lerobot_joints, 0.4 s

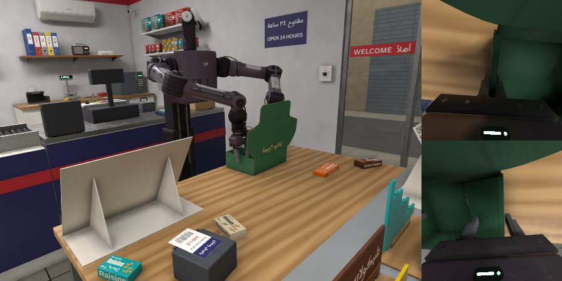R joints 79 22 -103 92 -65 -7 157, 442 -14 68, -1 16 -99, 3 -99 -16, 60. L joints 77 48 -105 99 -67 -13 141, 435 223 39, 0 0 -100, 2 -100 0, 9. Torso joints 772. Base. Camera 1310 -962 493, -73 63 -25, 66 75 -5
{"right_j1.pos": 78.9, "right_j2.pos": 21.8, "right_j3.pos": -102.9, "right_j4.pos": 92.0, "right_j5.pos": -64.6, "right_j6.pos": -7.4, "right_j7.pos": 156.8, "right_grip.pos": 55, "left_j1.pos": 76.5, "left_j2.pos": 48.0, "left_j3.pos": -104.9, "left_j4.pos": 98.9, "left_j5.pos": -66.7, "left_j6.pos": -12.8, "left_j7.pos": 140.7, "left_grip.pos": 8, "t1.pos": 771.8, "forward.pos": 0.0, "left.pos": 0.0, "turn_left.pos": 0.0}

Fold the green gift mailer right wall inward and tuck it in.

{"right_j1.pos": 78.9, "right_j2.pos": 14.2, "right_j3.pos": -106.2, "right_j4.pos": 85.2, "right_j5.pos": -71.2, "right_j6.pos": -9.5, "right_j7.pos": 159.6, "right_grip.pos": 18, "left_j1.pos": 76.4, "left_j2.pos": 47.6, "left_j3.pos": -104.9, "left_j4.pos": 98.7, "left_j5.pos": -66.4, "left_j6.pos": -12.8, "left_j7.pos": 140.6, "left_grip.pos": 0, "t1.pos": 771.5, "forward.pos": 0.0, "left.pos": -0.1, "turn_left.pos": 0.0}
